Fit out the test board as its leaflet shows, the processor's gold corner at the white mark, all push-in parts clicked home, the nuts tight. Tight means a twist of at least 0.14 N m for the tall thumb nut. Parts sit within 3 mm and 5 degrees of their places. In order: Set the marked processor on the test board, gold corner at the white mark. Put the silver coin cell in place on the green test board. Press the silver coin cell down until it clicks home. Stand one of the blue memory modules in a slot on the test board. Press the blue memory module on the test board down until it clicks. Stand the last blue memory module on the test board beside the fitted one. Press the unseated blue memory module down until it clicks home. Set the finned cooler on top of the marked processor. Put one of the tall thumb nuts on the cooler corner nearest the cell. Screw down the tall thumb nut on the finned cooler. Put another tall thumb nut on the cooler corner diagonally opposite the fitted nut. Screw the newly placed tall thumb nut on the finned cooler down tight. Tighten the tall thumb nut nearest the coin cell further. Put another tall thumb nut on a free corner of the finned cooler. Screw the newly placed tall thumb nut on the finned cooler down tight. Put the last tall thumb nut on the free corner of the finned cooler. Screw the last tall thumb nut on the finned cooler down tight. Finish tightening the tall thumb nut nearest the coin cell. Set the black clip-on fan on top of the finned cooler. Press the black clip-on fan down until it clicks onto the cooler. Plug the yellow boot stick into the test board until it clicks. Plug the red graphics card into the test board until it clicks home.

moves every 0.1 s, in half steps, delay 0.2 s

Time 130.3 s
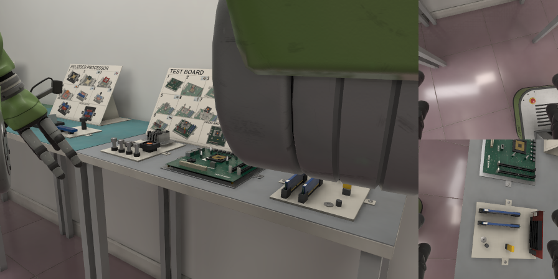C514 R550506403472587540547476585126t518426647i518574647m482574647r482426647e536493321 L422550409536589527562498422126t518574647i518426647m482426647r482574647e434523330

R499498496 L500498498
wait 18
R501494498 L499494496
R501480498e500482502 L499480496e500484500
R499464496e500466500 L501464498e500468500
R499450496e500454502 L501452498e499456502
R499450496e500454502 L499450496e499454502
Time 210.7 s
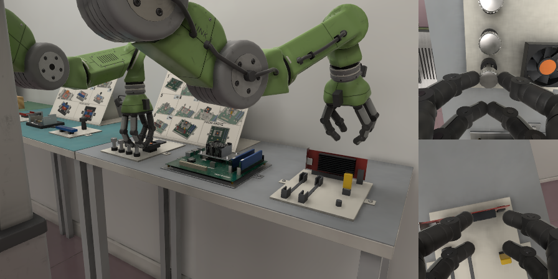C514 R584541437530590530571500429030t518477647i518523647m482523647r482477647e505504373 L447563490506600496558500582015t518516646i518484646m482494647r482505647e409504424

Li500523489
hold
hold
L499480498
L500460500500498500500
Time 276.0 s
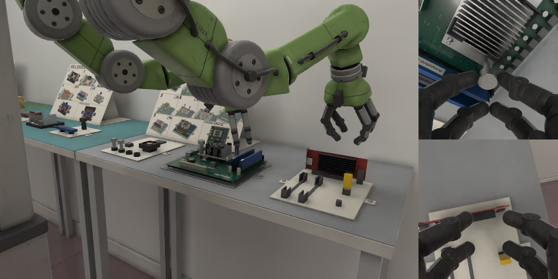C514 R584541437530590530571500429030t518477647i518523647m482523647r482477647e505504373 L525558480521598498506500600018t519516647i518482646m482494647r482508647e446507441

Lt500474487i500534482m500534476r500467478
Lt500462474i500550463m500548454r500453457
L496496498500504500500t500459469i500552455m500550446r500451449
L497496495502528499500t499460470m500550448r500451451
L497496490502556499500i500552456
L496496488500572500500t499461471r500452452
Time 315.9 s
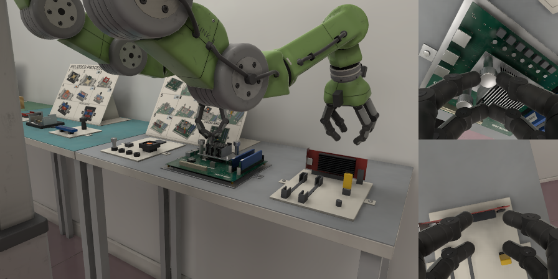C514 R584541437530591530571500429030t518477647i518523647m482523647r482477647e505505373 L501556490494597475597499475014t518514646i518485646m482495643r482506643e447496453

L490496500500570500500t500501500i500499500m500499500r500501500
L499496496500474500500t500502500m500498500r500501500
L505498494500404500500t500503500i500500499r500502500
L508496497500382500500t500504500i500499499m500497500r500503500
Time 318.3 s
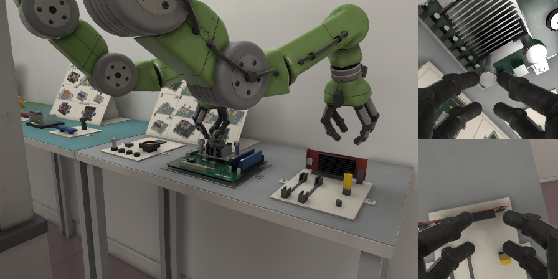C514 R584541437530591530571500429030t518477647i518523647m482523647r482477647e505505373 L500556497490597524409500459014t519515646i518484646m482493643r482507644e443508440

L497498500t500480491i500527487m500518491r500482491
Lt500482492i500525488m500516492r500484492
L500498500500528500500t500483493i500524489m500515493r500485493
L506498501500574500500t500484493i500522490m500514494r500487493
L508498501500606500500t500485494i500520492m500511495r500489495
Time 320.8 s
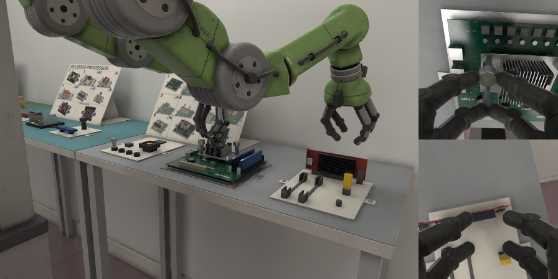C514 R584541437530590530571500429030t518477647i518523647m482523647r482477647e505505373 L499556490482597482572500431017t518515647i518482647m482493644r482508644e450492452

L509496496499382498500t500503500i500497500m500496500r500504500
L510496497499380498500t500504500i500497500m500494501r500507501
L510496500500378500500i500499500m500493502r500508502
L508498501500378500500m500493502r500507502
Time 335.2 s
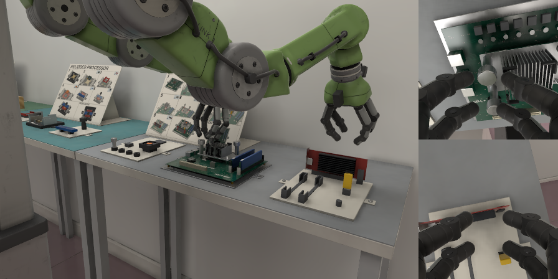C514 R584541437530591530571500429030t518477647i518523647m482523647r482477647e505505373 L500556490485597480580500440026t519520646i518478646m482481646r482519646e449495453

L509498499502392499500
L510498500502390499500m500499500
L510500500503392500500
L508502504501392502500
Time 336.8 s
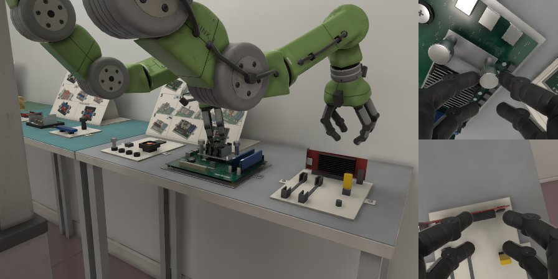C514 R584541437530590530571500429030t518477647i518523647m482523647r482477647e505505373 L506557493521598499505500600017t519517647i518483647m482484646r482516646e436511443

Lm500504500
Lm500504500r500495500
Lm500504500r500495500
Lm500504500r500495500
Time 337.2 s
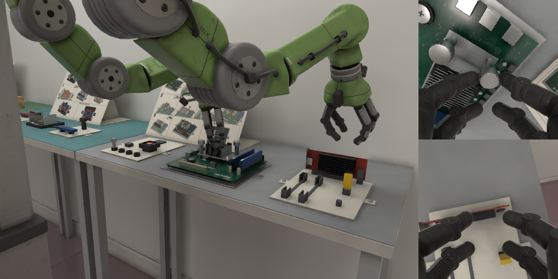C514 R584541437530590530571500429030t518477647i518523647m482523647r482477647e505505373 L506557493521598499506500600019t519518647i518483647m482488646r482511646e436511443

Lm500504500r500495500
Lm500504500
L497500500t500496499i500506498m500504498r500496498
Lt500478490i500530485m500528483r500472482
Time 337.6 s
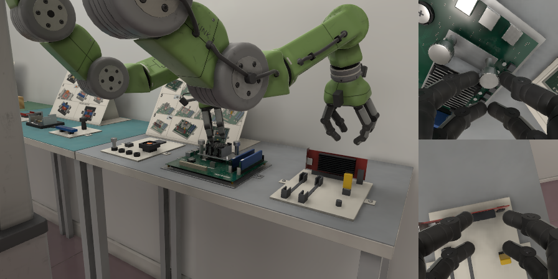C514 R584541437530590530571500429030t518477647i518523647m482523647r482477647e505505373 L506557493521598499506500600019t519518647i518483647m482492647r482506647e436511443

Lt500464478i500548465m500545462r500455461
L499498498500508500500t500459471i500553453m500550450r500450449
L498496494500536500500
L499496491500560500500
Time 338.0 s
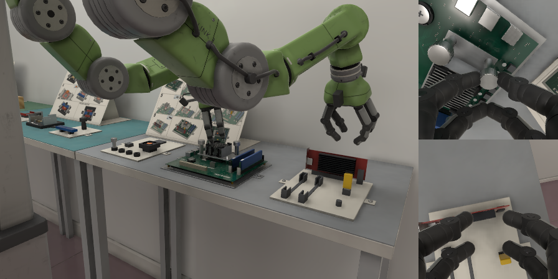C514 R584541437530590530571500429030t518477647i518523647m482523647r482477647e505505373 L506558493521598498508500600012t519514645i518486646m482495645r482504645e436511443

L499496488500572500500i500552454
L496496488500572500500
L495496489500572500500
L495496489500572500500
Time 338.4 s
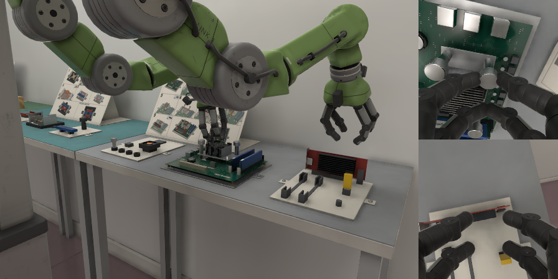C514 R584541437530590530571500429030t518477647i518523647m482523647r482477647e505505373 L505558491517598489554500584012t519514645i518486646m482495645r482503645e438508446

L492496489502574499500
L493496490500566500500
L496496491500538500500
L498496494
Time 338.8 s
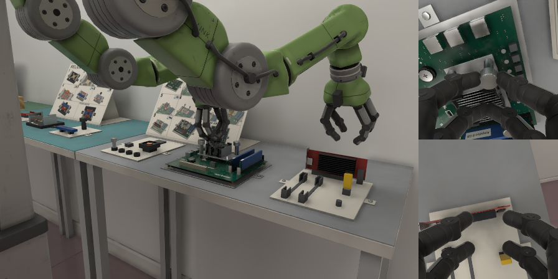C514 R584541437530591530571500429030t518477647i518523647m482523647r482477647e505505373 L504558490510598482588500547012t520514645i518486646m482495645r482503645e441505449

hold
hold
L499496496500498500500t499473484i500540474m500537472r500463471
L499496498500494500500t500493497i500511496m500510495r500490495
L500496500500480500500t500501500i500500501m500500501r500500501
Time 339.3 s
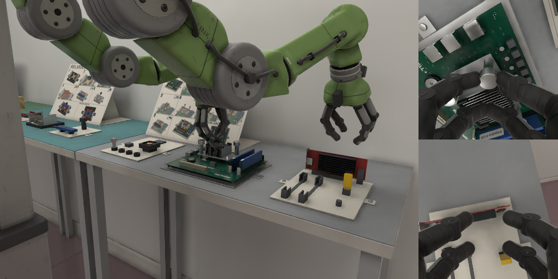C514 R584541437530590530571500429030t518477647i518523647m482523647r482477647e505505373 L504558490509598481591500542012t520514645i518486646m482495645r482504645e441504449

L503496500500460500500t500501500i500499500m500499500r500501500
L503498505500428500500t500501500i500499500m500499500r500501500
L506500508500398500500t500502500i500499499m500499499r500501499
L504500509500386500500t499505500i500495500m500493500r500507500
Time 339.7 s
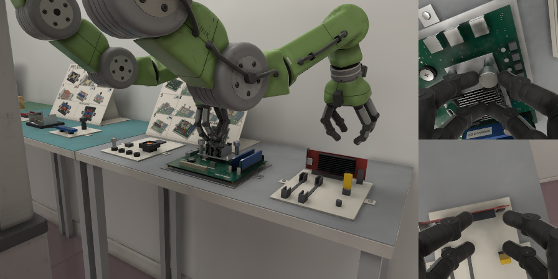C514 R584541437530590530571500429030t518477647i518523647m482523647r482477647e505505373 L505557490514598484573500568017t520517646i518483647m482492646r482506646e440506448

L501500509500392500500t499507500i500495499m500489500r500513500
L500498507500428500500t499505501i500497500m500489501
L498500504500466500500t499498501i500503500m500503501r500497501
L498498501500488500500t499497501m500504501r500496501
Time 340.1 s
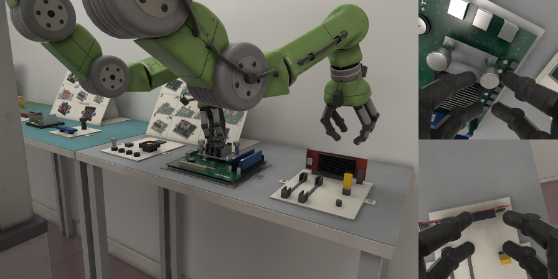C514 R584541437530590530571500429030t518477647i518523647m482523647r482477647e505505373 L506557493521598498511500599028t519523646i518479646m482483646r482516646e436510443

Lt500495500m500505500
Lt500495500i500504500m500506499r500494499
Lt500495500i500504501m500506500r500494500
Lt500495500i500504500
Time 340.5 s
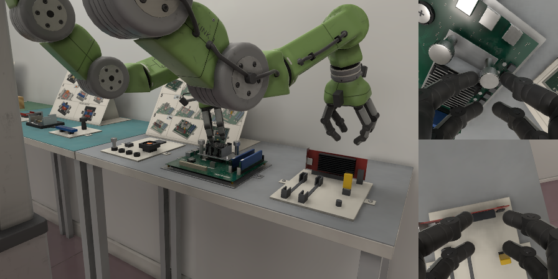C514 R584541437530591530571500429030t518477647i518523647m482523647r482477647e505505373 L506557493521598499505500600019t519518647i518483646m482488647r482512647e436511443

Lt500500499i500499500m500505500r500495500
Lt500491497i500513495m500511495r500489495
Lt500474486i500536479m500533477r500467477
Lt500461474i500551459m500547456r500453455
L499498498500504500500t500458469i500553452m500549449r500451449
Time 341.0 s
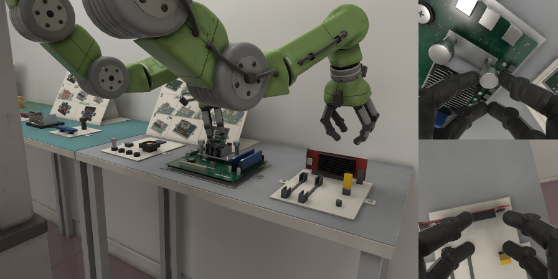C514 R584541437530590530571500429030t518477647i518523647m482523647r482477647e505505373 L506557493521598499506500600015t518516647i518485646m482494646r482505646e436511443

L498498494500530500500t500459470i500553453m500548451r500452451
L499498491502558499500t500460471m500548452
L499498488502570499500
L496496488500572500500t499461472
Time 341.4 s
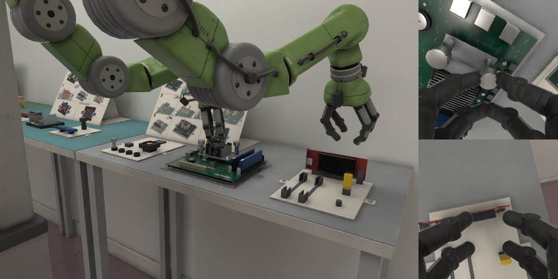C514 R584541437530590530571500429030t518477647i518523647m482523647r482477647e505505373 L506557492520598495527500596012t519513645i518485646m482495645r482504645e437510444

L496498488500574500500
L494498487500574500500
L492496489500574500500
L490498490500568500500
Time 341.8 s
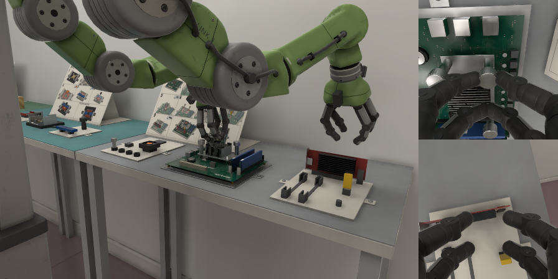C514 R584541437530590530571500429030t518477647i518523647m482523647r482477647e505505373 L505557490515598485572500569012t520513645i518486646m482495645r482504645e439507447

L494498492500544500500
hold
L497496495500504500500
hold
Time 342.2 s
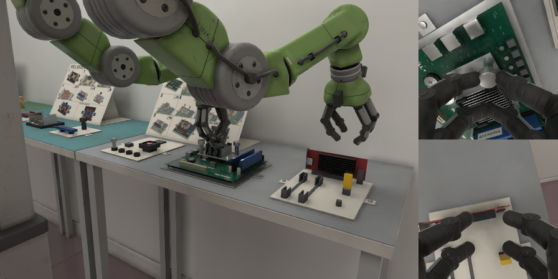C514 R584541437530590530571500429030t518477647i518523647m482523647r482477647e505505373 L504557489509598481590500543012t520513645i518485646m482495645r482504645e441504449

hold
L498498497500498500500t498469481i501545468m500540467r500460466
L497498500500494500500t499488495i500518492m500516491r500484491
L498498501500480500500t500501500i500500501m500500501r500500501
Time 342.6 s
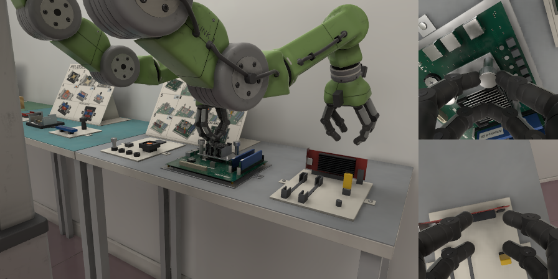C514 R584541437530591530571500429030t518477647i518523647m482523647r482477647e505505373 L504557489509598481590500543012t520513645i518485646m482495645r482504645e441504449

L501498502500462500500t500501500i500499500m500499500r500501500
L503498505500428500500t500501500i500499500m500499500r500501500
L504500509500400500500t500501499i500499499m500499499r500501499
L504500512500388500500t500505500i500495500m500494500r500506500
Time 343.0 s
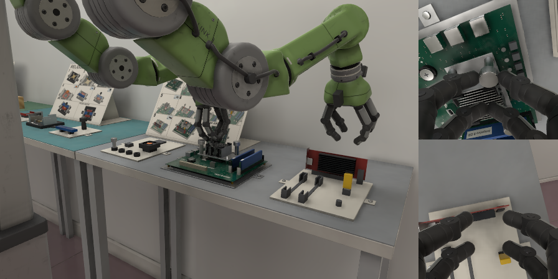C514 R584541437530590530571500429030t518477647i518523647m482523647r482477647e505505373 L504557490513598483579500561017t520516646i518483647m482493646r482507646e441505448

L503498510500392500500t499507500i500494499m500489500r500512500
L499498506500426500500i500496500m500489501r500512501
L500498503500466500500t498498501i500503500m500502501r500498501
L500498500500488500500t499497501i500504501m500503501r500497501
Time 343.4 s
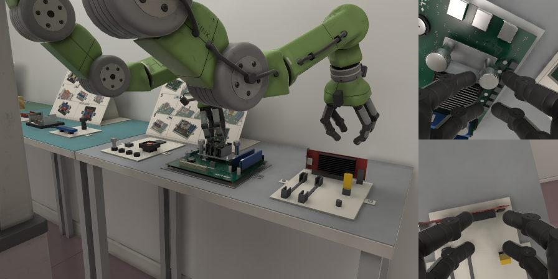C514 R584541437530590530571500429030t518477647i518523647m482523647r482477647e505505373 L506557493521598497511500599028t520523646i518478646m482484646r482516646e436510443

Lt499496500r500495500
Lt500495500i500505500m500505500r500494500
Lt500495500i500506500m500505500r500494500
Lt500496500i500506500m500506500
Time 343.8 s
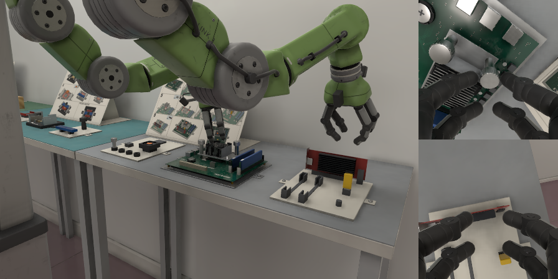C514 R584541437530591530571500429030t518477647i518523647m482523647r482477647e505505373 L506557493521598499505500600020t518519646i518482647m482488647r482512647e436510443

Lt500501500i500501500m500506500r500494500
L497500500t500491497i500513495m500512495r500488495
Lt500474487i500536479m500532478r500467478
Lt500461474i500551458m500546456r500453455
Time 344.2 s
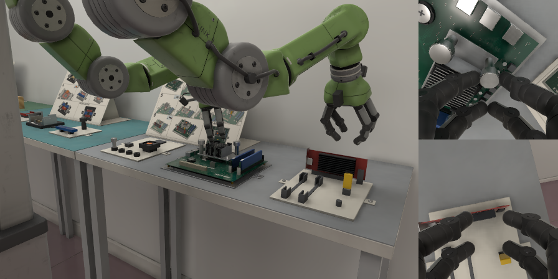C514 R584541437530590530571500429030t518477647i518523647m482523647r482477647e505505373 L506557493521598498505500600016t518517647i518485647m482493647r482506647e436510443

L497498500500506500500t500459469i500554450m500549449r500451448
L498498494502530499500t500459470i500554451m500548451r500451449
L499496491502556499500t500460471r500451450
L496496488500570500500
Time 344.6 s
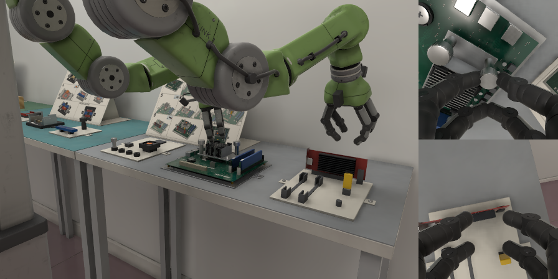C514 R584541437530591530571500429030t518477647i518523647m482523647r482477647e505505373 L506558493521598497515500599012t519514645i518486646m482496645r482504645e436510444

L496496488500574500500
L495496489500574500500
L492496489500574500500
L490496490502574499500
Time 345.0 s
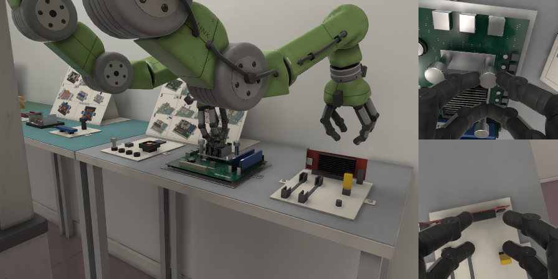C514 R584541437530590530571500429030t518477647i518523647m482523647r482477647e505505373 L505557491516598487562500578012t520514645i518486646m482496645r482504645e439507447

L491498491502570499500
L493498493500546500500
hold
hold
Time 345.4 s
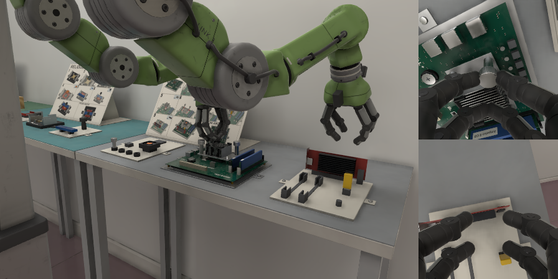C514 R584541437530590530571500429030t518477647i518523647m482523647r482477647e505505373 L504557489509598481590500544012t521514645i518486646m482496645r482504645e441504449

hold
L497498500502500499500t498478489i501534481m500530480r500469480
L497498500502496499500t501500500i500501500m500501500r500499500
L498498501501482502500t500501500i500499500m500499500r500501500
L501498504501462502500t500501500i500499500m500499500
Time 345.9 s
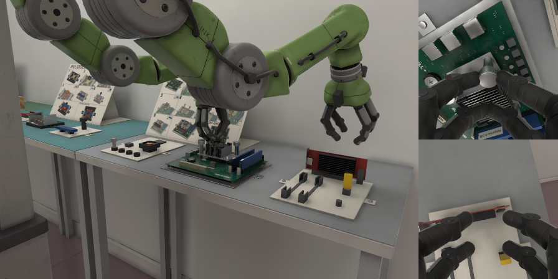C514 R584541437530590530571500429030t518477647i518523647m482523647r482477647e505505373 L504557489510598481590500544012t521514645i518485647m482495645r482505646e441504449

L503500508500428500500t499501499i500499499m500499499r500501499
L504498509500400500500t500502499i500499499m500499499r500501499
L504498509500388500500t499507500i500495499m500490500r500510500
L501498509502392499500t498507501m500488501r500512501
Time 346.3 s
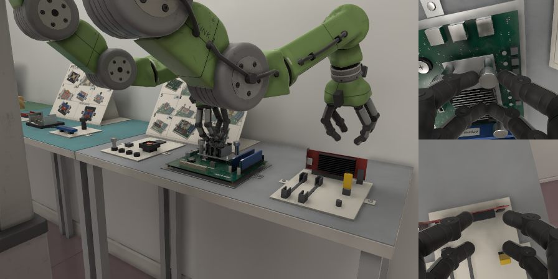C514 R584541437530591530571500429030t518477647i518523647m482523647r482477647e505505373 L505557491517598488558500581019t521517645i518483647m482492645r482507646e439507446

L499500506500428497500t498504501i500497500r500511501
L500498503499464498500t498499501i500503500m500502501r500497501
Lt499497500m500504500r500495500
Lt500496500i500504500
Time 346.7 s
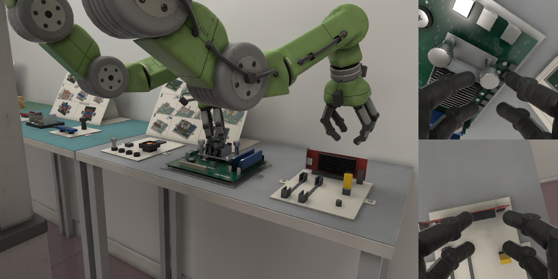C514 R584541437530590530571500429030t518477647i518523647m482523647r482477647e505505373 L506557493521598498507500600027t519523646i518479646m482482646r482518647e436510443

Lt500496500i500504500m500505500r500494500
Lt500496500i500504500r500495500
Lt500496500i500504500m500504500r500495500
Lt500496500i500499500m500505500r500494500
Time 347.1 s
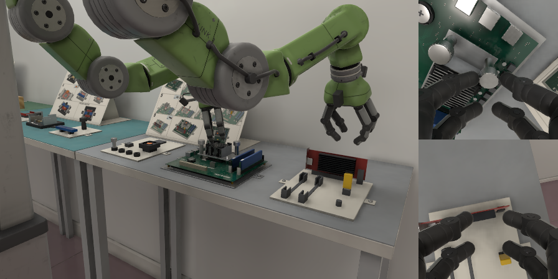C514 R584541437530591530571500429030t518477647i518523647m482523647r482477647e505505373 L506557493521598498506500600018t518518646i518483646m482488647r482510647e436510443

Lt500501500m500505500
Lm500505500
Lt500492497i500512496m500511495r500488494
Lt500474488i500535481m500532478r500466477
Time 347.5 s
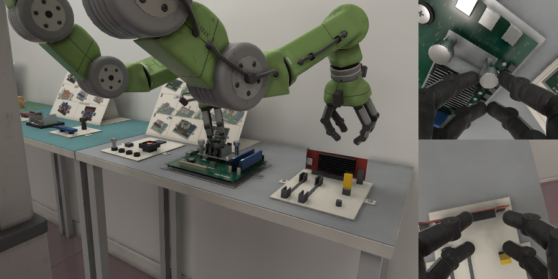C514 R584541437530590530571500429030t518477647i518523647m482523647r482477647e505505373 L506557493521598498506500600019t518518647i518483647m482492647r482506647e436510443

Lt500462475i500550461m500547456r500452454
L499498498500504500500t500459471i500553454m500549450r500450447
L499498496500530500500t500460471i500552454
L499498491500556500500m500548452
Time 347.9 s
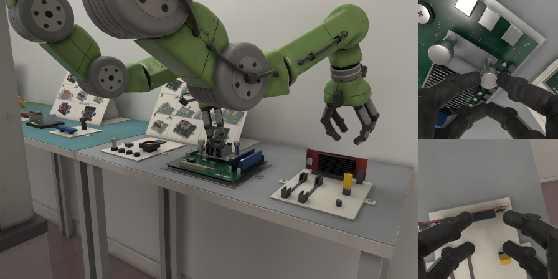C514 R584541437530590530571500429030t518477647i518523647m482523647r482477647e505505373 L506557493521598498507500600012t518514645i518486646m482495645r482504646e436510443

L499498488502570499500r500451449
L498498487502574499500t499461472
L494498487500574500500
L492498489500574500500
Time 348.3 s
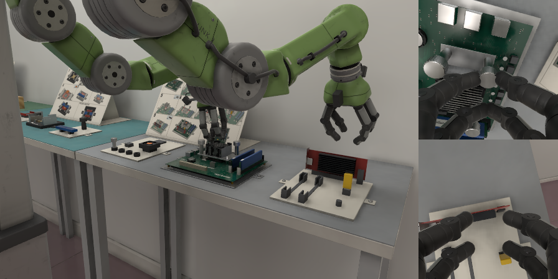C514 R584541437530590530571500429030t518477647i518523647m482523647r482477647e505505373 L506557491518598489551500586012t521513645i518485646m482495645r482504646e438508446

L490498490500574500500
Re502498503 L487498495501570502500e518490514
L487498502503544500500t499463474i501551454e511494509
L488496511503516500500t500466475i500547457e503494505
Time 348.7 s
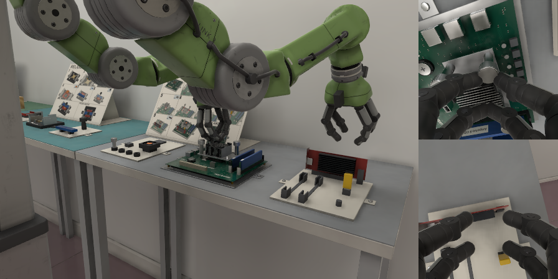C514 R584542436530591530571500429030t518477647i518523647m482523647r482477647e505505373 L505557487510598481587500548002t518509643i518491644m482495645r482504646e441505448

L488498514e501492504
Le502496503
hold
hold
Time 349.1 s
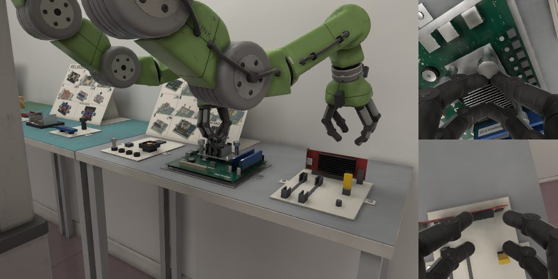C514 R584541437530591530571500429030t518477647i518523647m482523647r482477647e505504373 L505557487510598480590500543001t520509643i518492644m482495645r482504646e441505448

Lt499473483i500538471m500541467r500458465
Lt500490495i500515493m500516492r500483491
Lt500501500i500500501m500500501r500500501
Lt500501500i500499500m500499500r500501500
Lt500501499i500498499m500499499r500501499
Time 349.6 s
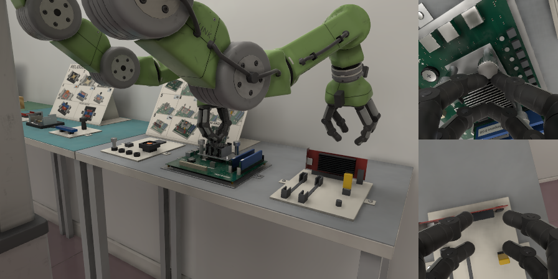C514 R584541437530590530571500429030t518477647i518523647m482523647r482477647e505505373 L505557487510598480590500543003t520510644i518491645m482494645r482504646e441505448

Lt500500499i500499499m500499499r500501499
Lt500503500i500497499m500494500r500506500
Lt500507501i500494500m500489501r500513500
Lt500509501i500493500m500489501r500513500
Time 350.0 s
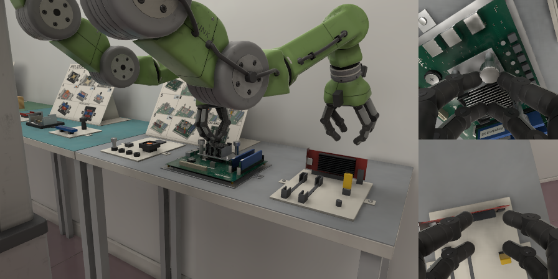C514 R584541437530590530571500429030t518477647i518523647m482523647r482477647e505505373 L504557489509598480591500542015t519516645i518485646m482492645r482507646e441505449

Lt499508501i500494501m500492501
L499498498500494500500t499502501i500498501
L502498503500462500500t499497501m500498500
L504498509500426500500
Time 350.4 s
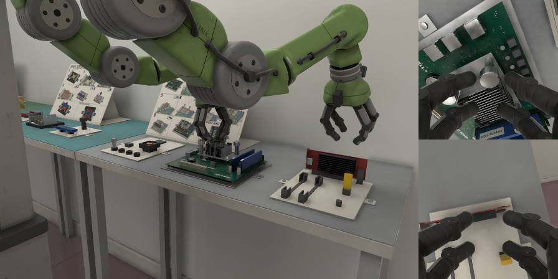C514 R584541437530590530571500429030t518477647i518523647m482523647r482477647e505505373 L504557489509598481590500543031t519525646i518478646m482481647r482519646e441505449

L503500510500402500500t500497500m500499500
L503498510502394499500
L501498509500398500500
L500498507500414500500t500497500i500502500m500503500r500498500
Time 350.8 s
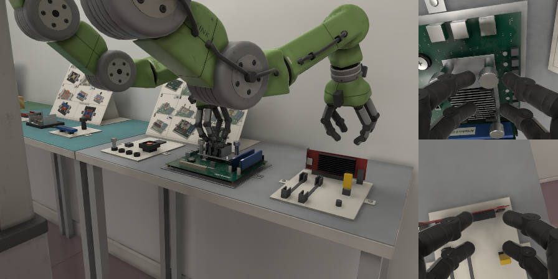C514 R584541437530591530571500429030t518477647i518523647m482523647r482477647e505505373 L505557491517598489554500584026t518521647i518479646m482480647r482520646e438509445

L501498504500450500500t500495500i500505500m500505500r500496500
L500498503500482500500
Lt500495500i500505500m500505500r500496500
L497500500t501500500i500505500m500505500r500496500
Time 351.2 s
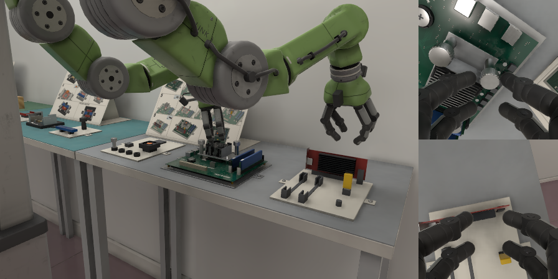C514 R584541437530590530571500429030t518477647i518523647m482523647r482477647e505505373 L506557493521598499506500600020t518518647i518482647m482482647r482518646e436511443

Lt500501500i500501500m500505500r500496500
Li500500499m500505500r500496500
Li500499500m500505500r500496501
Lm500505500r500496500
